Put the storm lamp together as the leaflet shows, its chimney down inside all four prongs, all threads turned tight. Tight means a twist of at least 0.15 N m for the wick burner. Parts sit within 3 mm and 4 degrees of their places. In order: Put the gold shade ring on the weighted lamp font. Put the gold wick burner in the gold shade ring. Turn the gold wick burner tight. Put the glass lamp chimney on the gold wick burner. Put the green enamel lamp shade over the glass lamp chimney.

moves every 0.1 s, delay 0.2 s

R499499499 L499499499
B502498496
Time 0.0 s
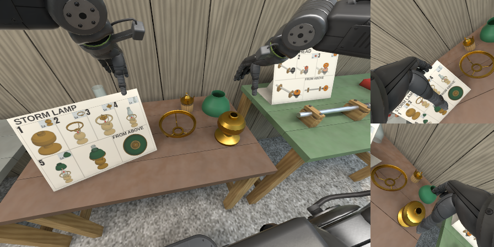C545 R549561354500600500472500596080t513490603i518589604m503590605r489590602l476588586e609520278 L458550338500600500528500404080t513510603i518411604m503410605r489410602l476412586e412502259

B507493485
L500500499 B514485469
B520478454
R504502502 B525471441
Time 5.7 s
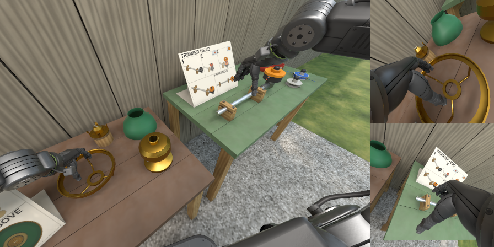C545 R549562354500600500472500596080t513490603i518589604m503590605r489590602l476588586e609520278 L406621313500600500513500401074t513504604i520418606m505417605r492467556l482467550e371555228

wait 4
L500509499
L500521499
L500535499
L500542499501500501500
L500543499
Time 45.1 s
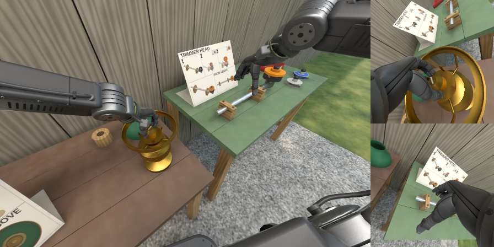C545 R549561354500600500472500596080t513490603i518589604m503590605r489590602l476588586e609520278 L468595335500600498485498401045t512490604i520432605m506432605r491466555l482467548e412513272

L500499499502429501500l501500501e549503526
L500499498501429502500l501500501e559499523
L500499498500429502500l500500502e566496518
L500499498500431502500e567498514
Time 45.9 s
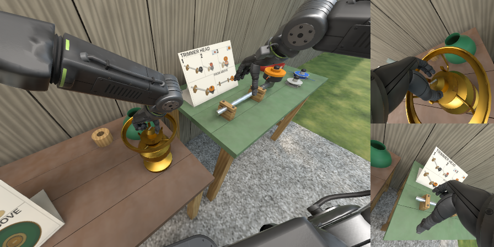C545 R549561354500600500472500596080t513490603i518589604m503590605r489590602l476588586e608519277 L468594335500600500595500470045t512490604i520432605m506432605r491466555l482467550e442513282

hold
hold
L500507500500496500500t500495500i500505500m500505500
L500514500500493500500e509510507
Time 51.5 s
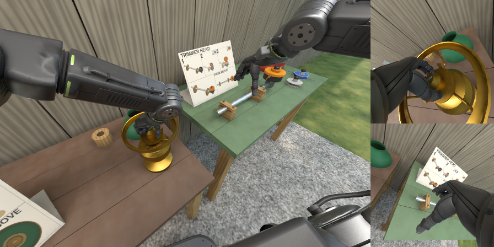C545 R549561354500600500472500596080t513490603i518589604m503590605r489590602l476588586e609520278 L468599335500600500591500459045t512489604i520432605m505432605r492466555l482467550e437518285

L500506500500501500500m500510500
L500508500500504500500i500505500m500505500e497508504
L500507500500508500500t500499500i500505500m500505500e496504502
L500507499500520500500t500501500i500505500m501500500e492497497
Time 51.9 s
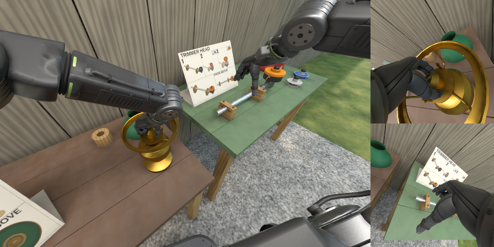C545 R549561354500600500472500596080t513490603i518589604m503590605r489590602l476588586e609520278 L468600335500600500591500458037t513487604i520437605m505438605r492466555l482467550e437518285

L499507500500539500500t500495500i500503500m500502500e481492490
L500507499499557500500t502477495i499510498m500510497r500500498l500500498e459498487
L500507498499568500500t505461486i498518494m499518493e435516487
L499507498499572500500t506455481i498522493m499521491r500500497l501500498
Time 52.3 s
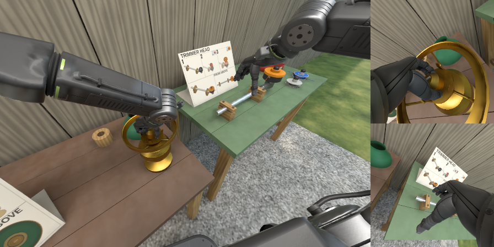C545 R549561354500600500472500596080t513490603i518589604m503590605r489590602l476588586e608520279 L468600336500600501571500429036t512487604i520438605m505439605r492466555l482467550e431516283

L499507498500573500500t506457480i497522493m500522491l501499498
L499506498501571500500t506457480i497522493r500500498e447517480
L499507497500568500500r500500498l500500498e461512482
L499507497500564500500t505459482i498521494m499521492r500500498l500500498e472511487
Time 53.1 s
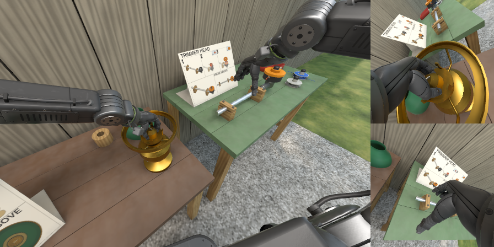C545 R549561354500600500472500596080t513490603i518589604m503590605r489590602l476588586e609520278 L468600336499600500435499424031t512484604i519440605m504440605r492467550l482467545e400529274

L498506498500563499500t501480495i500510498m501510497
L499506498500556499500t501481495i499509498
L499506498499547499500t501475493i499512497m500512496r499499499l500499499
L499506497499540499500t502464487i498518495m500517493e520515518
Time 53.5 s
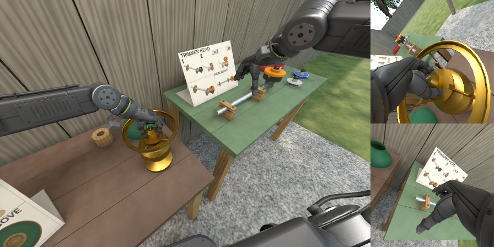C545 R549561354500600500472500596080t513490603i518589604m503590605r489590602l476588586e609520278 L468600336500600501402500480032t515484604i520439605m505440605r492466548l482466544e397548278

L499506497499533500500t502458481i498523493m500521491e520508516
L499506497500522500500t501457480m500521491r500499500
hold
Lt499458481
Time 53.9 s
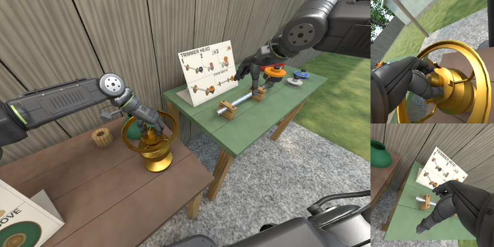C545 R549561354500600500472500596080t513490603i518589604m503590605r489590602l476588586e609520278 L468600335500600500402500518031t518484604i520439605m505440605r491465547l482465543e402552283

Lt498461484i498521494m500519493
Lt496465486i498519495m500517493r500499499
L499500499500500500500t495471491i498515497m500513496
Lt494471491
hold
Lm501513495
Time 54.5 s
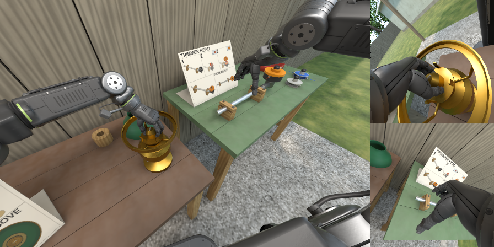C545 R549561354500600500472500596080t513490603i518589604m503590605r489590602l476588586e609520278 L468600336500600500402500520031t518484604i520439605m504441605r492464547l482465543e403552283

L500499499500500500500
hold
Lt494471491
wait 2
Lt495483496i500509498m501508497
Lt500498500i500501500m500501500
Lt500501500i500499500m500499500
Lt500501500i499498500m500498500
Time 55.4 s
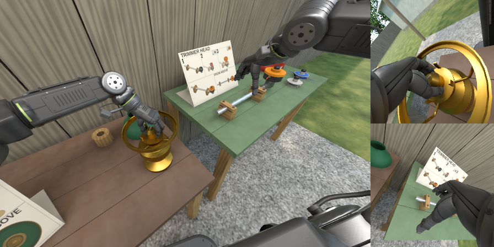C545 R549561354500600500472500596080t513490603i518589604m503590605r489590602l476588586e609520278 L469600336500600500402500519034t519485605i520438606m504440605r492464547l482465543e403552283

Lt499501500i500498500m500498500
Lt499502500i500497500m500497500
Lt497507500i500493500m500492500r500500501l500501501
Lt496511500i500488500m501487500r500502505l500502504
Lt496510500m501488500r500501504l500501503
Lt497506500r500502506l501502504
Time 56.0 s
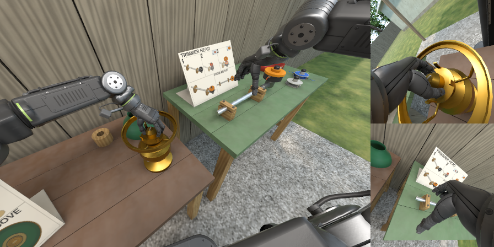C545 R549561354500600500472500596080t513490603i518589604m503590605r489590602l476588586e609520278 L469600336500600500402500520044t517490605i520432606m504434605r492464547l482465543e403552283

Lm501497500
Lt498500500r500501504l501501503
L498495498r500500502
L496483496
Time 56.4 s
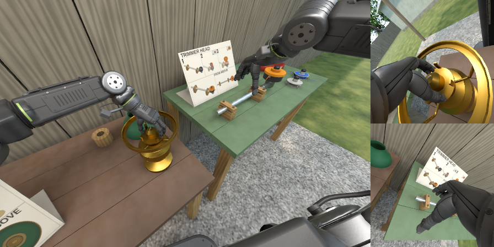C545 R549561354500600500472500596080t513490603i518589604m503590605r489590602l476588586e609520277 L469600336500600500402500520061t514498605i520424606m505424605r492466553l482468548e403552283

L489469494500496500500r500500501l500500501
L479456492500488500500
L468449490500480500500e473473472
L460447488500476500500e469472465
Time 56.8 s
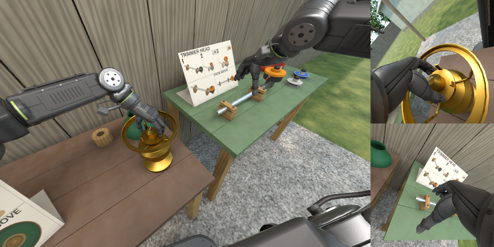C545 R549561354500600500472500596080t513490603i518589604m503590605r489590602l476588586e609520277 L467594335500600500402500518061t512498605i520424606m505424606r492466555l482468549e401548280

L453450487500475500500e468473459
L448455486499474500500
L444463485499474500500
L440470484499474500500
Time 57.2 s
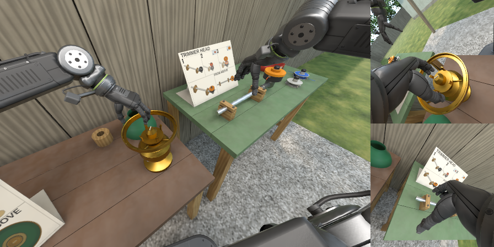C545 R549561354500600500472500596080t513490603i518589604m503590605r489590602l476588586e609520278 L454577331500600501400500492061t512498605i520424606m505424606r492466555l482468550e390539268

L437477483500475500500e473496452
L434484482500474500500e475499452
L433490482500474500500e478503453
L433495482500474500500e481506455
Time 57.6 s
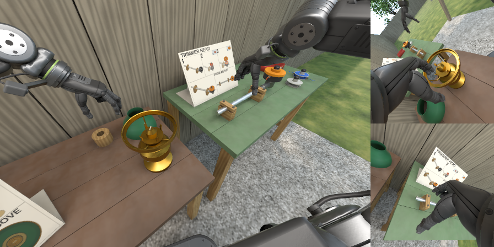C545 R549561354500600500472500596080t513490603i518589604m503590605r489590602l476588586e609520278 L435568327500600500407500463061t512498605i520424606m505424606r492466555l482468550e381537252

L433498482500475500500
L432499482500475501500
L432499482499474501500
L432499481499474501500
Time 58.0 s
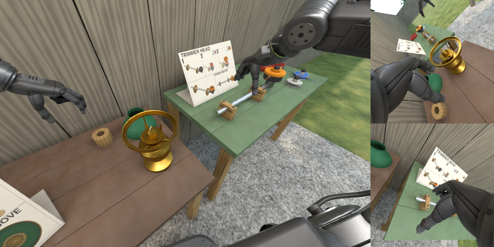C545 R549561354500600500472500596080t513490603i518589604m503590605r489590602l476588586e609520278 L413566321501600501421501438061t512498605i520424606m505424606r492466555l482468550e375540237

L433499482500474500500
L433500482500474501500
L433500482500474501500e497507475
L433500482500474501500
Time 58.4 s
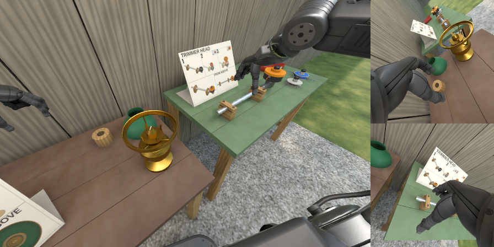C545 R549561354500600500472500596080t513490603i518589604m503590605r489590602l476588586e609520278 L391566316501600500443501418061t512498605i520424606m505424606r492466555l482468550e372545226

L433500482500474501500
L432502482500474501500
L432506482499474501500
L433509483499474501500
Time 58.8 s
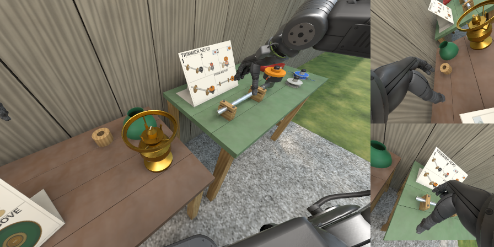C545 R549561354500600500472500596080t513490603i518589604m503590605r489590602l476588586e609520278 L369566310501600501469501405061t512498605i520424606m505424606r492466555l482468550e372547219

L434513483500474501500
L435516483500474501500
L436519483500474501500
L437522483500474501500
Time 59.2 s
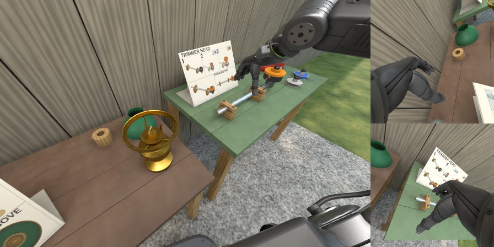C545 R549561354500600500472500596080t513490603i518589604m503590605r489590602l476588586e609520278 L347569305501600500498500400061t512498605i520424606m505424606r492466555l482468550e371550217

L437525483500474502500e499501505
L438526484499474502500e501498508
L439526484499475502500
L440525485500475501500
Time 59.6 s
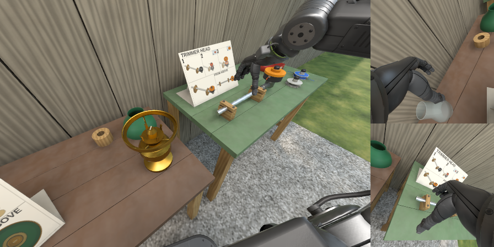C545 R549561354500600500472500596080t513490603i518589604m503590605r489590602l476588586e609520278 L326577300501600501527500404061t512498605i520424606m505424606r492466555l482468550e371550218

L445523486500477502500
L452521488500480502500
L465515491500485502500
L479509495500491502500
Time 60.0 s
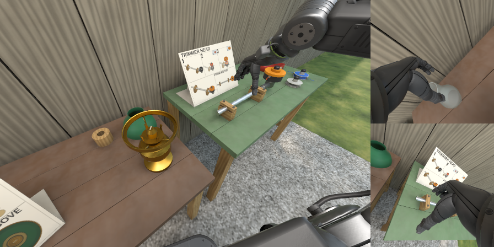C545 R549561354500600500472500596080t513490603i518589604m503590605r489590602l476588586e609520278 L307585295501600500552500414061t512498605i520424606m505424606r492466555l482468550e372550225

L491503498
hold
hold
hold
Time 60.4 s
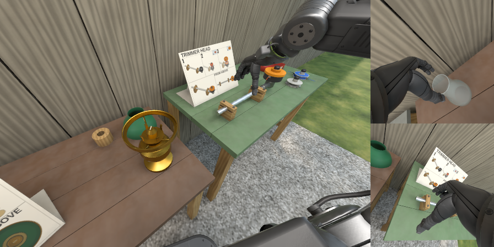C545 R549561354500600500472500596080t513490603i518589604m503590605r489590602l476588586e609520278 L300589293500600501560500420061t512498605i520424606m505424606r492466555l482468550e372550229

hold
hold
L503498500
hold
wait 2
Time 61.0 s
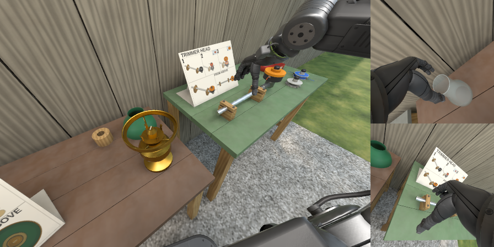C545 R549561354500600500472500596080t513490603i518589604m503590605r489590602l476588586e609520278 L300588293500600500560501420061t512498605i520424606m505424606r492466555l482468550e372550229

L501499500
hold
hold
L502510500t500501500i500499500m500499500
L502520500
